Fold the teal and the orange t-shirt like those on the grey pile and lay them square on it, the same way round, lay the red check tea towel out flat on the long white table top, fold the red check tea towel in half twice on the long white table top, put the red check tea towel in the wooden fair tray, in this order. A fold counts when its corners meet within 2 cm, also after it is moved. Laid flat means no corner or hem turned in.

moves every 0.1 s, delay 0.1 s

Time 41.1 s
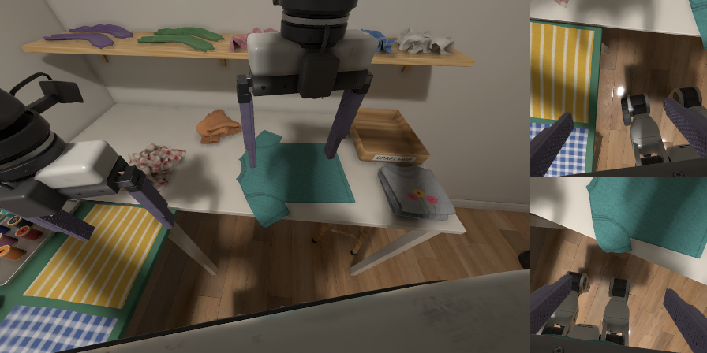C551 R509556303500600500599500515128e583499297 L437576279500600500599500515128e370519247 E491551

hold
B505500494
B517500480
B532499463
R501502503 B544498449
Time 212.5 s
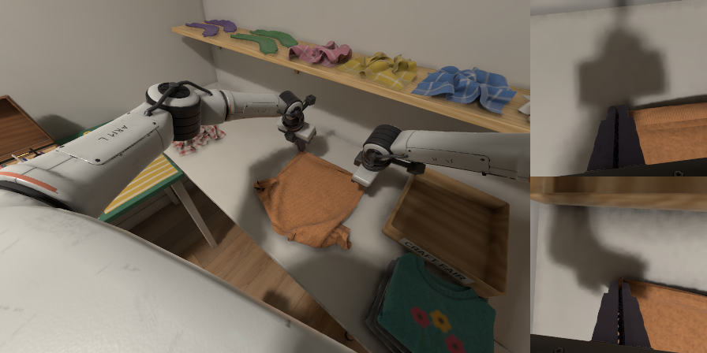C549 R584621345534589530439545435003e591526264 L536621390532588534576497435002e456542323 E524549

R505500505501500499500 L500501506
R506500506501500498504 L503501507500500500528
R509499510503500497500 L507500509501500499500
R512499512505500496505 L510499511503500498505
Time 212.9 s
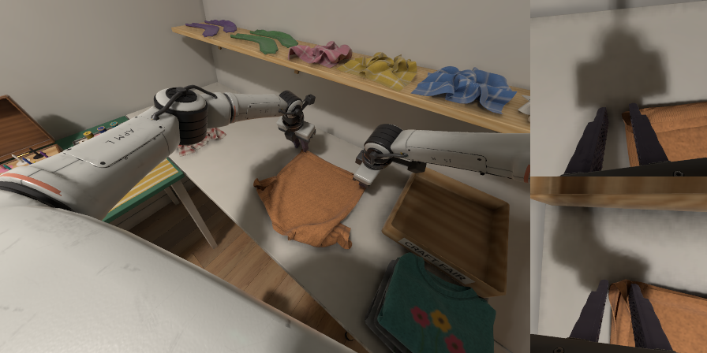C549 R587621347535588532440547436029e590527264 L537622393533588534576497435030e459544323 E524549

R511496511505500495500 L509495510504500497500
R508492508505500495505e501499499 L506490507504500497505
R499484500 L499481500
R492480491 L491478493
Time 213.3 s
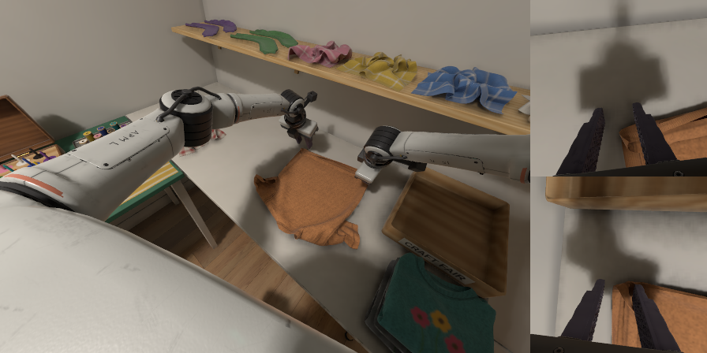C549 R590618351541583538443556439039e590527265 L540618396536585539576497435040e461545322 E524549

R490484488499498500500 L488483491
R491493489497496500500 L490492491499500501500
R492497489496494500500 L491497491498501502500
R491497488496493500503 L491497490498501502503
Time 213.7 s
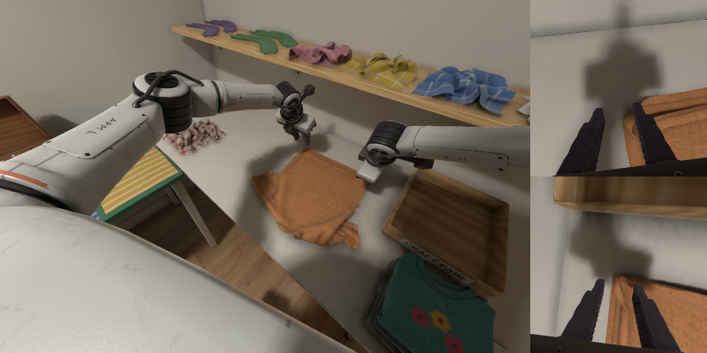C549 R586613346539584538446554436039e592522262 L535612393535585538576498435040e452539324 E524549

R490495487496493500500 L489496489498501502500
R490496486495493500504 L489496488498501502500
R490496485495492500500 L487495487497500502500
R488495483495492500506 L486495486497500503500
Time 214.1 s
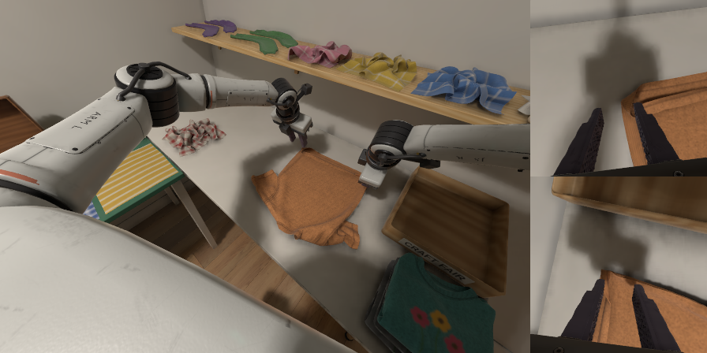C549 R582611340535586537454550427043e595519260 L530611388533587535575498434043e446536325 E524549

R487495482494491500500 L486495485497501503500
R487495483493490499500 L486495485498501503503e487488500
R487495482493490500500 L485495484497501503500
R487494482494490500500 L485494483497501503500
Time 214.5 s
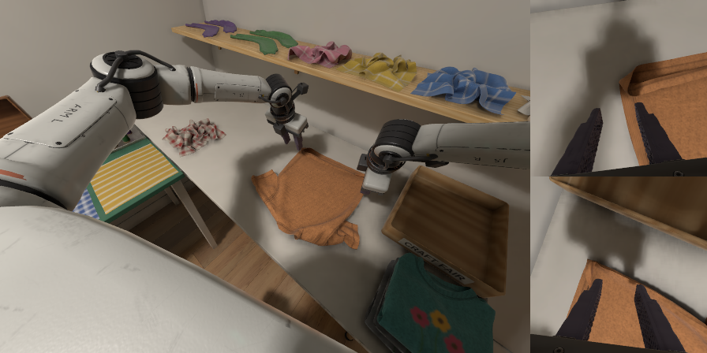C549 R576609333531589533465543417045e597515257 L524609381530590532575499433046e440532325 E524549

R486494481493490500500 L485495482497501503500
R485495481493490500504 L485495483497501503503
R486495481493489500500 L485495483497501504500
R486495481492488500500 L485495482497501504500
